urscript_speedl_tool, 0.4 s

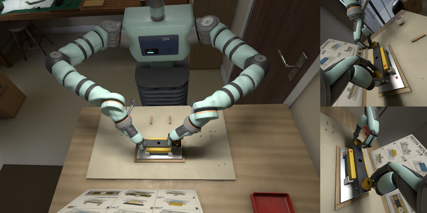R -129 708 332, 0 100 0, 63 0 -78, 0, tips 7 42 98, 17 48 104, 4 46 103. L 18 707 337, 0 100 0, 93 0 37, 16, tips 21 -24 104, 20 -56 105, 3 -51 104. Base. Camera 1683, -5 81 59, 100 7 0

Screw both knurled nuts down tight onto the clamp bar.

speedl(in_tool([0.000, -0.001, -0.001, 0.01, 0.01, 0.25]), a=5) # right
rq_move(255) # right
set_thumb([-0.005, -0.051, 0.029]) # right
set_index([0.005, 0.023, 0.012]) # right
set_middle([0.002, 0.020, 0.013]) # right
speedl(in_tool([0.000, -0.001, -0.001, 0.01, 0.00, 0.28]), a=5) # left
rq_move(245) # left
set_thumb([-0.012, 0.015, 0.014]) # left
set_index([0.002, -0.007, 0.005]) # left
set_middle([0.003, -0.010, 0.007]) # left
set_base([0.000, 0.000, 0.000])
